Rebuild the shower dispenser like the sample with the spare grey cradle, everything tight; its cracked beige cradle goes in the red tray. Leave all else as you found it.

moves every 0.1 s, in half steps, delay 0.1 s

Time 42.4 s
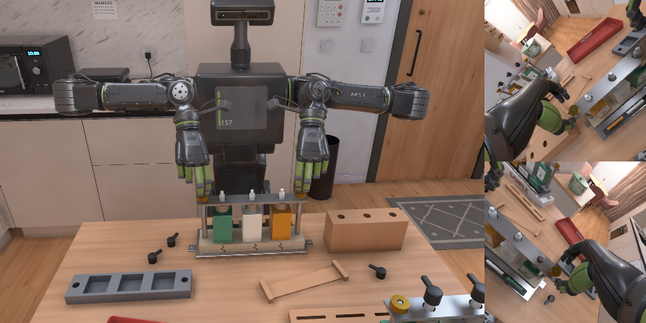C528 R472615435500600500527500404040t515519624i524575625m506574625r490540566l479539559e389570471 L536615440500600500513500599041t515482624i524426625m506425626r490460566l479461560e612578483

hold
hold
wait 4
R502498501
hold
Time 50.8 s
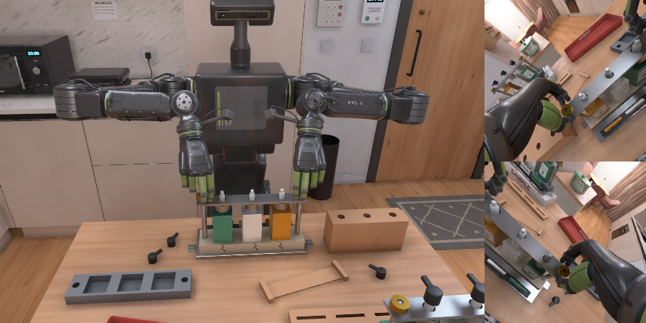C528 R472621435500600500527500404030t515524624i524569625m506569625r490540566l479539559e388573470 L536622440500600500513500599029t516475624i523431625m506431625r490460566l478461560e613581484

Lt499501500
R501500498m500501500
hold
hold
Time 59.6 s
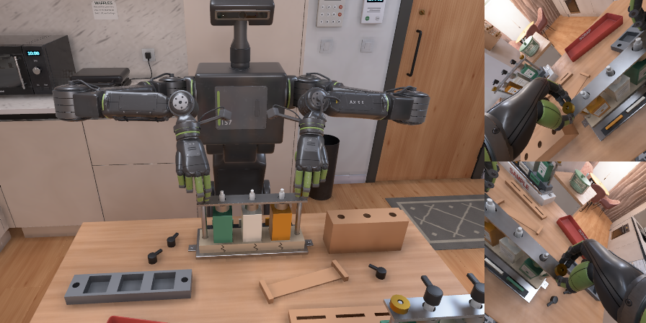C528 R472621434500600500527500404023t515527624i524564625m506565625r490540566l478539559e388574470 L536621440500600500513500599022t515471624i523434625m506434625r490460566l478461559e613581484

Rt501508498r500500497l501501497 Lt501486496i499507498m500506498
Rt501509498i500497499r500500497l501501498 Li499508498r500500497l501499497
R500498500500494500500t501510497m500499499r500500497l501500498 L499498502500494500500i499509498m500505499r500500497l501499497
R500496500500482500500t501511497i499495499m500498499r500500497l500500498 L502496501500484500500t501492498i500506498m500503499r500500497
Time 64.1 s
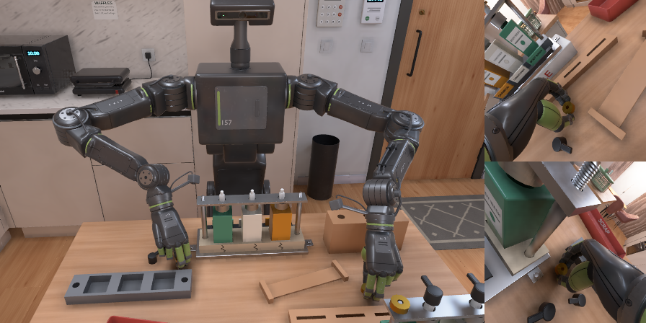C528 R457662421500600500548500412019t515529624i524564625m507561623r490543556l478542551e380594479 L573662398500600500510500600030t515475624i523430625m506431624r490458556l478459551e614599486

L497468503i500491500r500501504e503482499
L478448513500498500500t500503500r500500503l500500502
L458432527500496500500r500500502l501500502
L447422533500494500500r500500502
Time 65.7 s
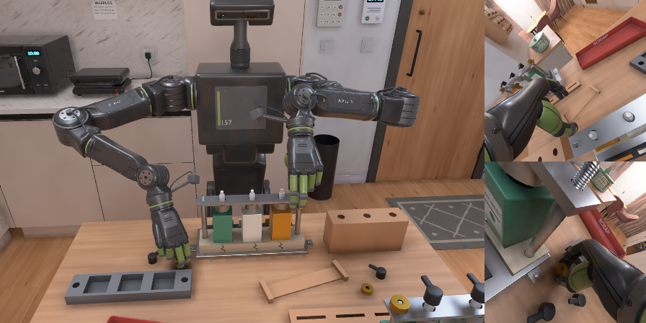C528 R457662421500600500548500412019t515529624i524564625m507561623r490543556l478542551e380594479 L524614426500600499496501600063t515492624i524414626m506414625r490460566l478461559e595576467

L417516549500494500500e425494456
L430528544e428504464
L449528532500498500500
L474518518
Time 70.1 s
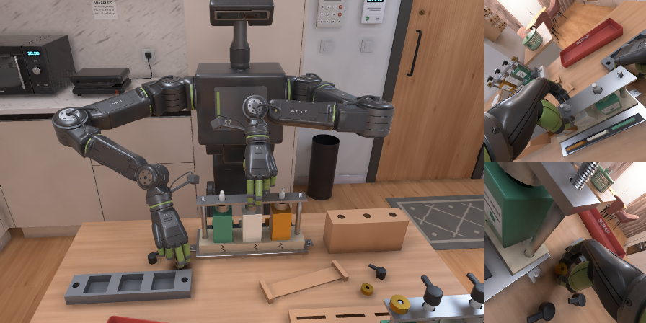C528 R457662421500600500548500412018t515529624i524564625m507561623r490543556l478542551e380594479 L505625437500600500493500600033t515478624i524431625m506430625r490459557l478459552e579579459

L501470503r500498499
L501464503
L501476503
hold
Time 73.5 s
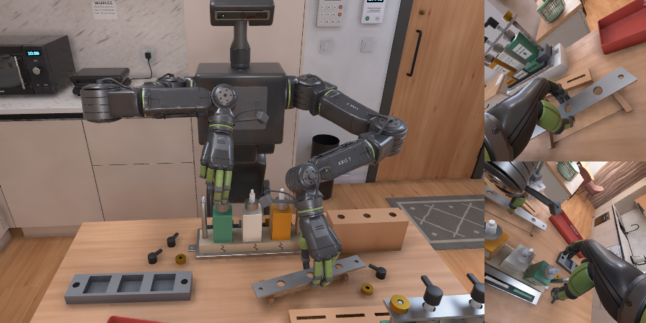C528 R484618435484599499506500400076t515501624i524592625m507593625r490540566l479539559e413570456 L539654399500600500465500594033t514478624i524431625m506430625r490457556l478458551e593596466

R498564506t500506500i500495500m500495500 L496526505
R499566504t500505500i500495500m500495500 L499520504
R499556504t500505500i500495500m500495500 L499514502
R499542504t500505500i500495500m500495500 L499508502
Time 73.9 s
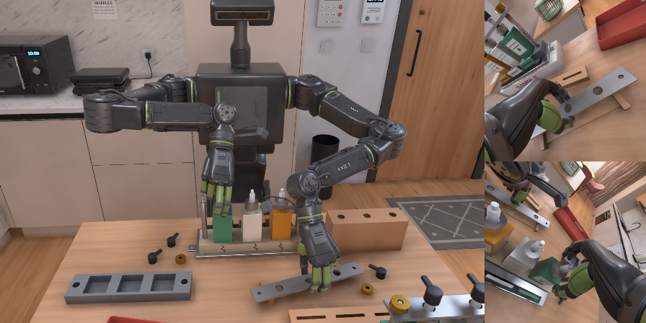C528 R483632436484599499506500400062t515509624i524585625m507586625r490540566l479539559e413578454 L539659400498600499466500594033t514478624i524431625m506430625r490457556l478458551e593599467

R499526504t500505500i500495500m500495500
R499514502t500504500i500495500m500495500 L499500504
Rt500504500i500495500m500495500
R499500502t500504500i500495500m500495500
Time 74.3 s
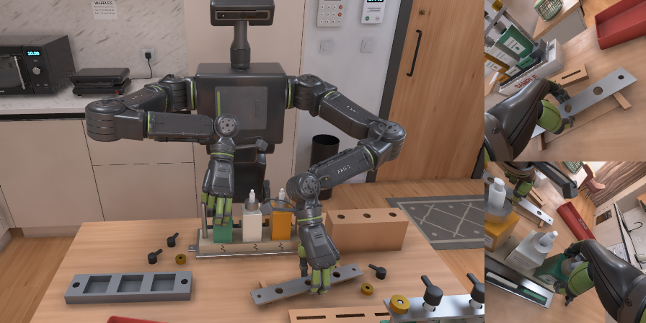C528 R483638436484599499506500400050t515514624i524579625m507580625r490540566l479539559e414580454 L539660400498600499466500594032t514478624i524431625m506430625r490457556l478458551e593599467

Rt500499500i500495500m500495500
Rt499500500i500499500m500499500
Rt500509499i499496499m500497499r500500499l500500499
Rt501518498i499493499m499494498r500500497l500500498
Rt502523496i499490498m499490497l501500497
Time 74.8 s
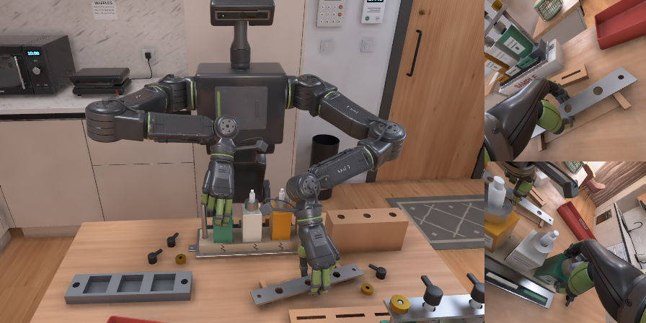C528 R484638436484599499506500400047t515515624i524576625m507577625r490540565l479539559e414580454 L539660400498600499466500594032t514478624i524431625m506430625r490457556l478458551e593599467

Ri499490498r500500497
Rt502522496i499487498m500489497r500500497l501501497 Lt503479495
Rr500500497
Ri499488498r500500497l500500498
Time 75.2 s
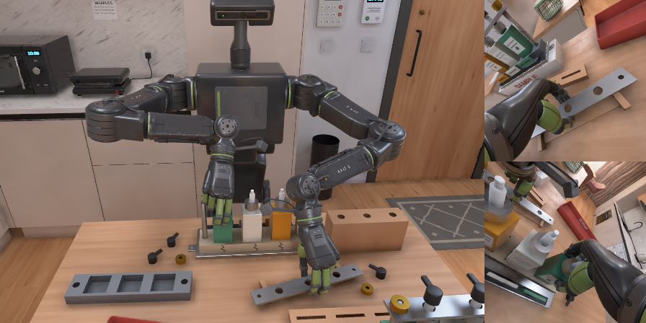C528 R483638436484599499506500400044t515517624i524576625m506576625r490540561l479540555e414580454 L539660400498600499466500594032t514478624i524431625m506430625r490457556l478458551e593599467

Rr500500497l500500498
R499494502
R499480502
R499462502r500501499l500501498
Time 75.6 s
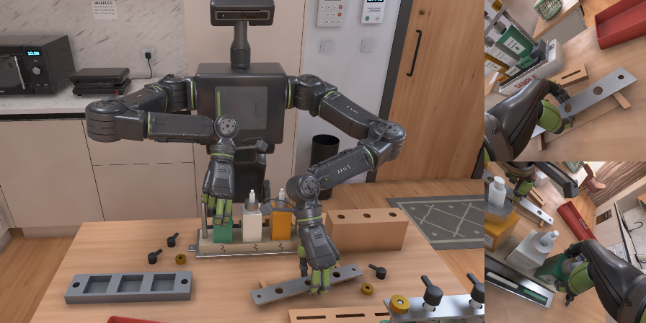C528 R484636436484599499506500400044t515517624i524576625m506576625r491540558l479540553e413579454 L539660400498600499466500594033t514478624i524431625m506430625r490457556l478458551e593599467

R499448502
R499442502
R499460502r499501499l500501499
hold
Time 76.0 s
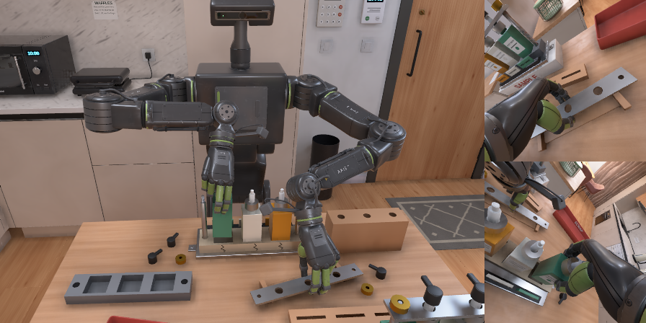C528 R484627436484599499506500400044t515517624i524576625m506576625r491541557l479541551e413575455 L539660400498600499466500594033t514478624i524431625m506430625r490457556l478458551e593599467

hold
Rr500502499
R499496497 Lt502484497i499509498m500507498
R498498467501496498500 Lt501494499i500503499m500502499
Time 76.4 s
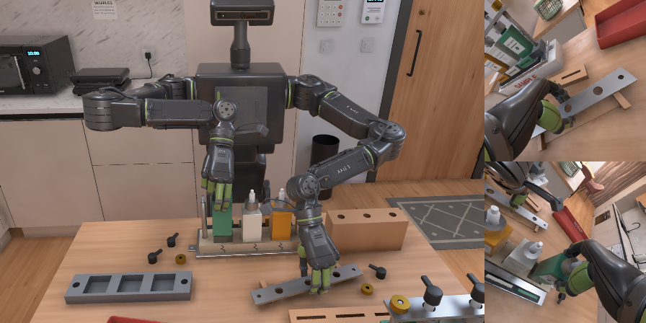C528 R483627436484599499506500400044t515517624i524576625m506576625r490542556l478541551e413574455 L539660400498600499466500594033t515478624i524431625m506430625r490457556l478458551e593599467

R493502435501492498500 L499498502t500501500i500499500m500499500
R471500420501488498500 L497496501t500503500i500497500m500497500
R444496427501486498500 L497494501t500505500i500495500m500495500
R417490464501486498500 L499482502t500517500i500482500m500483500r500502504l500501501
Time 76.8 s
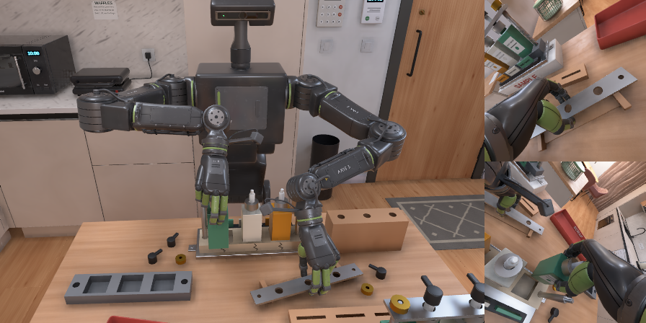C528 R478627420485599499514501401044t515517624i524576625m507576625r490543556l478541551e405576458 L538660400498600500466500594039t514481624i524427625m506427625r490457556l478458551e593599467

R400488504500486500500 L498466506t500519500i500480500m500481500r500501503l501502505
R397490533498486499500 L493438519500504496500t500514500m500485500r500502507l500501504e503468497
R400496547501486498500 L489414534500510494500r500500504l500501503e507452498
R405506553501486498500 L486402542501512492500t501501500r500500504l500500502e508450501
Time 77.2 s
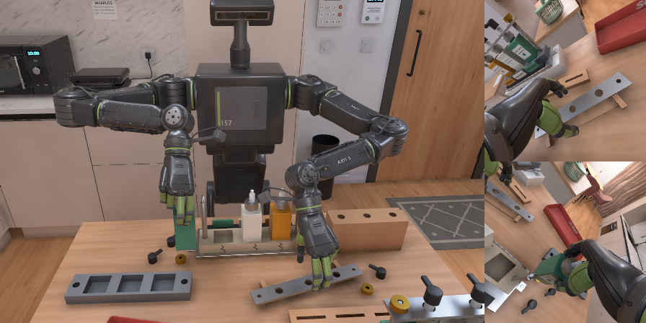C528 R455626424486599498524501403044t515517624i524576625m507576625r490543556l478541551e383578474 L537648403500600499469501595076t514499624i524408625m506408625r490459562l478460556e595592467

R408514555501486498500 L486402546502512490500r500500502e504450500
R411524554503486499500 L483402549504512491500r500500502l501500502e502446501
R414534551503486499500e444530613 L481406555503512493500r500500502
R424540541502488501500e456520603 L478408562503512493500r500500502l500500502
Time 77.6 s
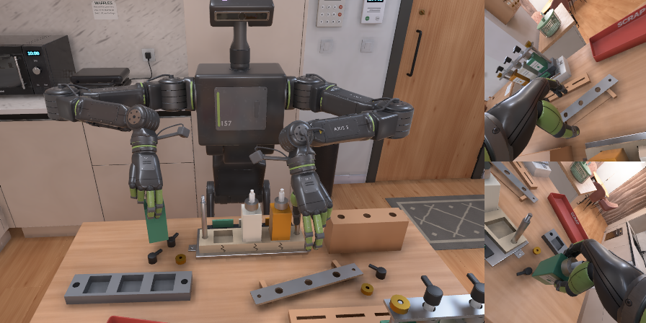C528 R436632435487599497535502406044t515517624i524576625m507576625r490543556l478541551e367584499 L533627414507600500478501598076t515499624i524407625m506408625r490459565l479460558e596581468

R437546531502490501500 L476418572504514491500r500501501
R465540519502492501500 L472446584504514491500
R491524507 L470470589503512493500l501501501
R504514501500500500500 L474502578503510493500e481474493
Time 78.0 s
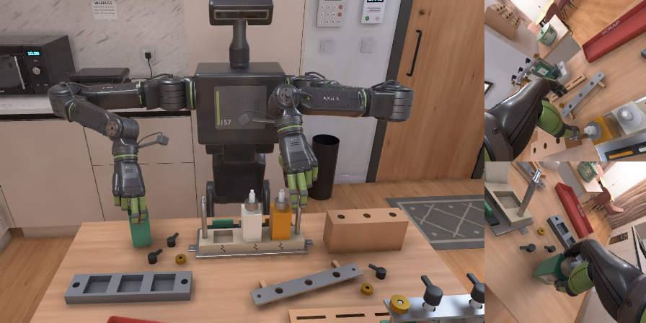C528 R426641440487599497540503408044t515517624i524576625m507575625r490543556l478541551e363586511 L527614431513599501488501599076t515499624i524407625m506408625r490460566l478461559e593572467

R504508500 L481526561502508494500e483478494
L491522535
L497508514502502501500
hold
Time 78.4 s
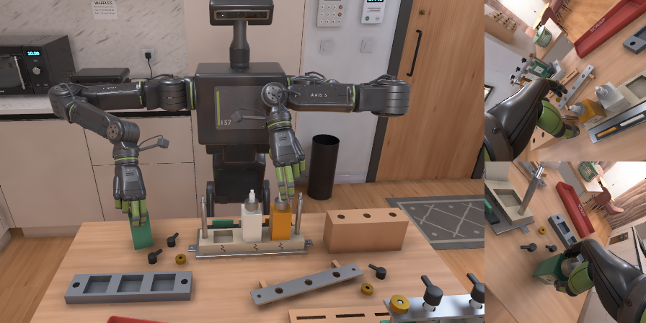C528 R427642439487599497540502408044t515517624i524575625m506575625r490543556l478541551e363586511 L524618439516599501492500600076t515499624i524407625m506408625r490460566l479461560e591570466

hold
L502498501500500500500
hold
L502502501t500494500i500505500m500505500
L504522500500498500500
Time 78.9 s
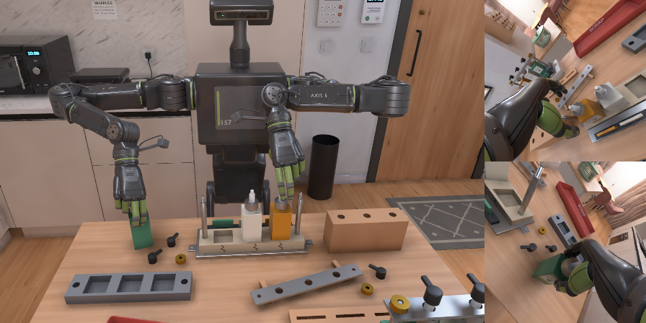C528 R427642439487599497540502408044t515517624i524575625m506575625r490543556l478541551e363586511 L524618439516599501492500600076t515499624i524407625m506408625r490460566l479461560e591570466

L505546498t500494500i500505500m500505500
L504560500t500495500i500505500m500505500
L504564501t500495500i500505500m500505500
L501556503t500495500i500505500m500505500
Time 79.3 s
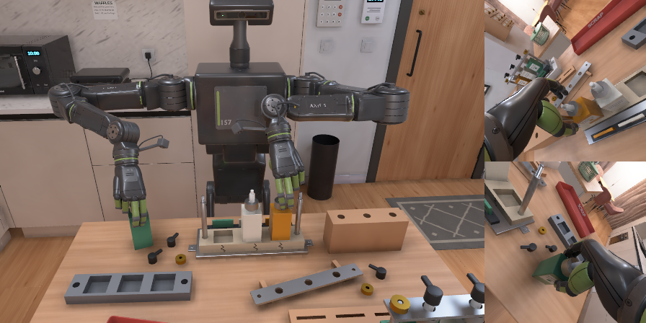C528 R427642439487599497540502408044t515517624i524575625m506575625r490543556l478541551e363586511 L524629439516599502491500600062t515492624i524415625m506415625r490460566l479461560e591577465

L501542503t500495500i500505500m500505500
L501524503t500496500i500505500m500505500e501508498
L502512501t500496500i500505500m500505500
L502504501t500496500i500505500m500505500
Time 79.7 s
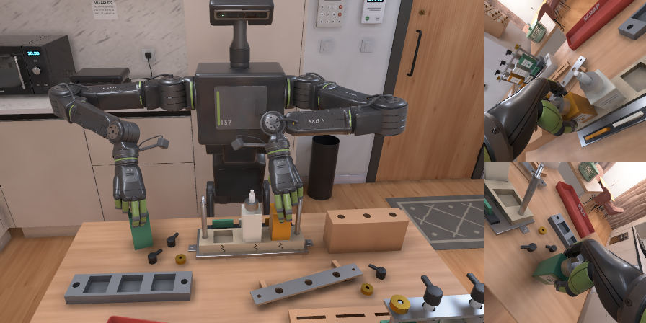C528 R427642439487599497540502408044t515517624i524575625m506575625r490543556l478541551e363586511 L524637439516599501491500600050t515486624i524421625m506421625r490460566l479461560e591580464

Lt500501500i500505500m500505500
Rt501523495m500491498 Lt500497500i500501500m500501500
Lt500488499i499505499m500504499r500500498l500499498
Lt501479497i499508499m500507498r500500497l500500497
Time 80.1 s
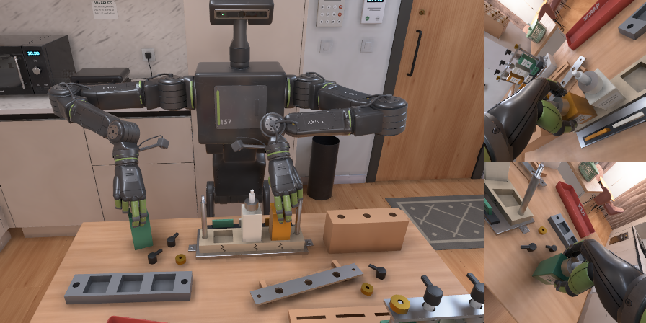C528 R427642439487599497540502408044t515517624i524575625m507575625r490543556l478541551e363586511 L524637438516599501491500600047t515486624i524423626m506423625r490460566l479461560e591580464

Lt501478496i499510498m500509497l501500497
Lt502478495i499512498m500511497r500500497l501500497
Lm500512497r500500497
Li499512498l500500498
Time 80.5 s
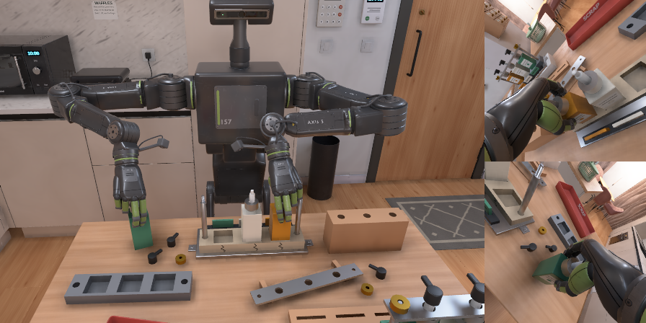C528 R427642439487599497540502408044t515517624i524575625m507575625r490543556l478541551e363586511 L524638439516599501491500600044t515483624i524424625m507424625r490460561l479461555e591580464

Lr500500497l500500498
hold
Lr500499497l500499498
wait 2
Lr499499499l500499499
L504498501
hold
Lt501478496m499510498r500499499l500499499
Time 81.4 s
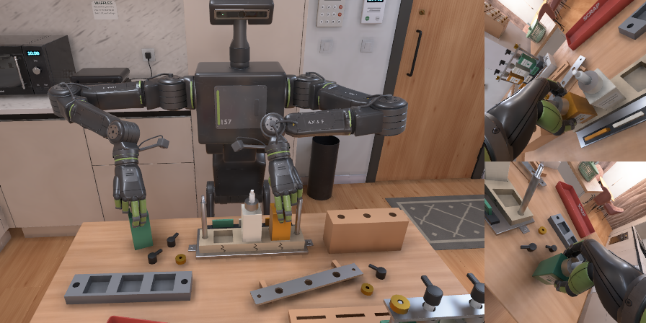C528 R427642439487599497540502408044t515517624i524575625m507575625r490543556l478541551e363586511 L525637438516599501491500600044t515483624i524425625m506425625r490458557l478458551e591580464

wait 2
L503482503
L503464503
L502448501
R501500503 L502442501
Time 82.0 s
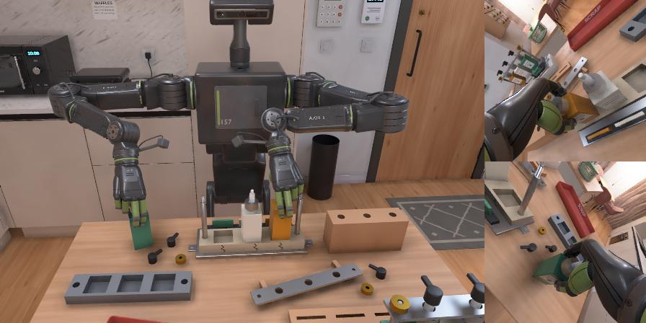C528 R427642439487599497540502408044t515517624i524575625m507575625r490543556l478541551e363586511 L525633439516599501491500600044t515483624i524424625m506424625r490458556l478458551e591579465

L501458503
hold
hold
hold
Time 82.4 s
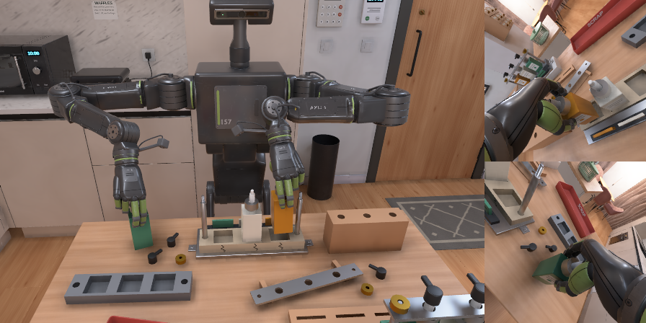C528 R427642439487599497540502408044t515517624i524575625m507575625r490543556l478541551e363586511 L525626439516599501491500600044t515483624i524424625m506424625r490458556l478458551e591575465

Rt503523495m499491499 L507498466
L513500432e507502505
L525498413e514504508
L539494410499500502500e519504512
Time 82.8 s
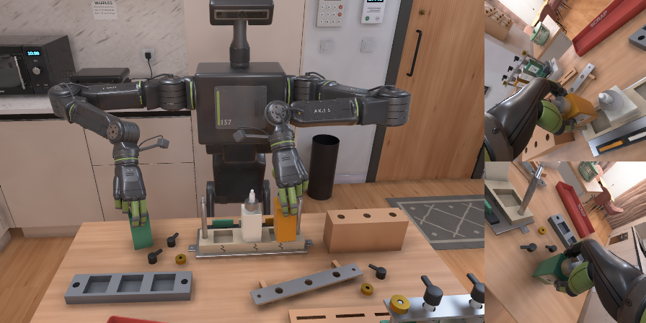C528 R427642439487599497540502408044t515517624i524575625m506575625r490543556l478541551e363586511 L527627426516599502491500600044t515483624i524425625m506424625r490458556l478458551e593576466

L561488419e531502520
L578484436499502502500e544502532
L594480461e556498545
L602480486
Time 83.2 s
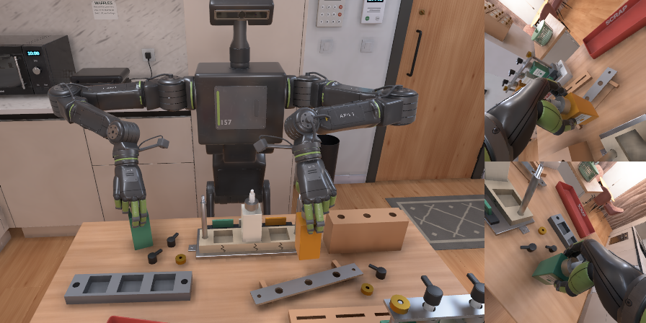C528 R427642439487599497540502408044t515517624i524575625m506575625r490543556l478541551e363586511 L543625412515599502492499600044t515483624i524425625m506424625r490458556l478458551e602576473

L605484500
L605490510
L605498517500502500500
L602506518
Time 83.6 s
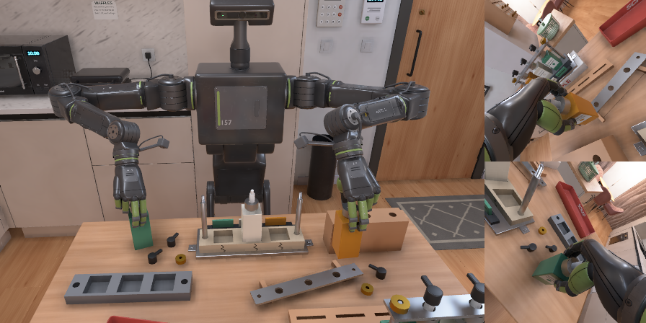C528 R427642439487599497540502408044t515517624i524575625m506575625r490543556l478541551e363586511 L563623413515599501492500600044t515483624i524425625m506424625r490458556l478458551e612577483

L603516516e545510573
L599522515499500502500
L595532509
L591544503
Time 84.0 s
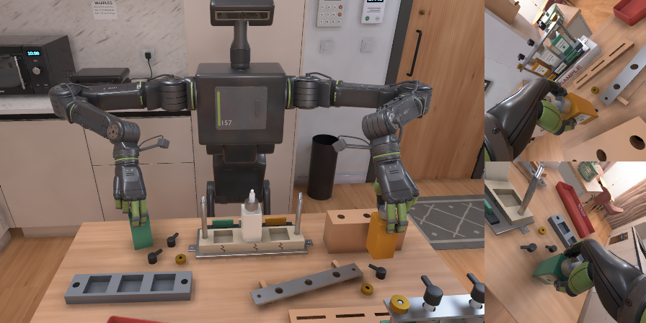C528 R427642439487599497540502408044t515517624i524575625m506575625r490543556l478541551e363586511 L586628416514599501493500600044t515483624i524425625m506424625r490458556l478458551e622580499

L581548495500502500500
L566548491
L536538495
Rt501523495 L511524500
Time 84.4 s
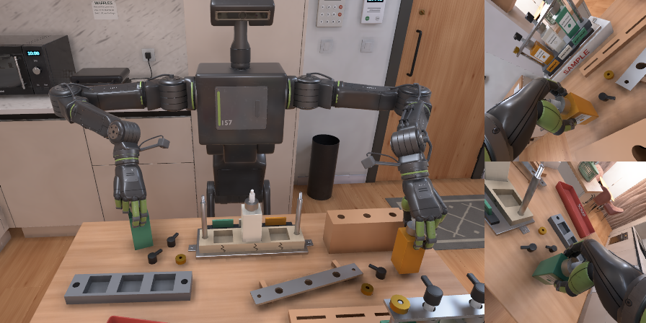C528 R427642439487599497540502408044t515517624i524575625m506575625r490543556l478541551e363586511 L602639414513599502494499600044t515483624i524425625m506424625r490458556l478458551e626585507

L497512501
L497508503
hold
hold
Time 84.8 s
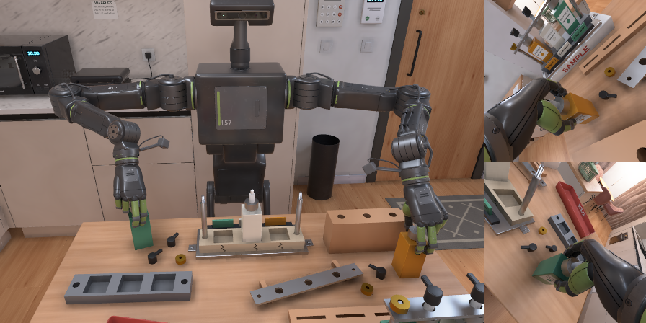C528 R427642440487599497540502408044t515517624i524575625m506575625r490543556l478541551e363586511 L603641414514599501494500600044t515483624i523425625m506425625r490458556l478458551e626586507

hold
L497508501t501489499i500505500m500505499
L499506502t500499500i500500501m500500501
L499504502t500502500i500498500m500498500
L499500502t500503500i500496500m500496500
L499488502t500509499i500490499m500489499r500501502l500501501
L499470502t501516500i500484500m500484500r500503503l500500503
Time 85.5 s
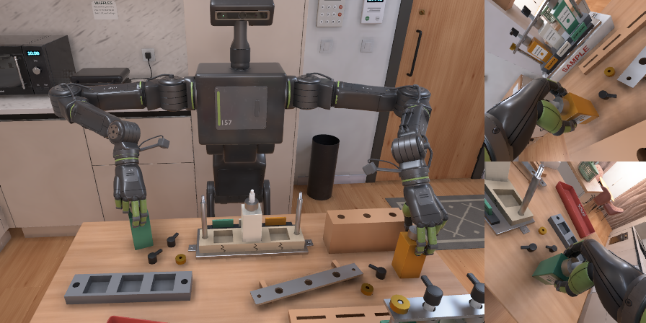C528 R427642439487599497540502408044t515517624i524575625m506575625r490543556l478541551e363586511 L603641414514599501494500600051t514487625i524422626m506421625r490458556l478458551e626586507

L499442504t501512500i500488500m500488500r500501506l500501503
L494422504t500505500l501502506
L466424510r500501503e497478492
L433438517501500503500t500499500r500500502l500500503e493474484
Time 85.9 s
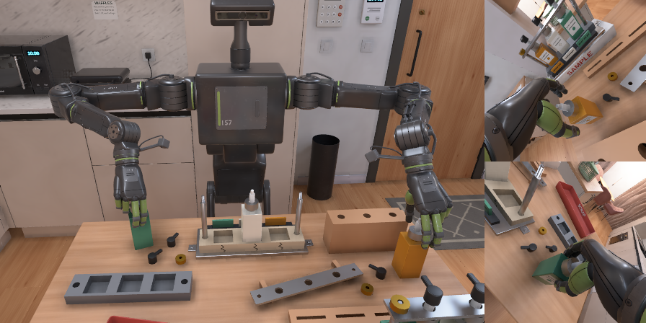C528 R427642439487599497540502408044t515517624i524575625m506575625r490543556l478541551e363586511 L602631414514599501494500600077t515500624i524408626m506408625r490460562l478460555e626584508

L412454522500500504500r500500502l500500502
L402466527500498504500r500500502
L395472528500498504500r500500502
L395480528500500504500r500500502
